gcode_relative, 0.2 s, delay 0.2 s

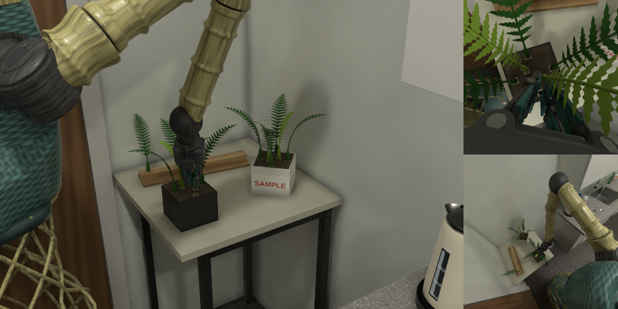R 536 -141 151, 29 25 -92, 58 -82 -3, 11. Base. Camera -433 -1130 893, 68 59 -44, 64 -76 -3

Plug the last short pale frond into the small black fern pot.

G91 G1 X-0.6 Y0.4 Z-5.3 A0.0 B0.0 C0.0 S0.3
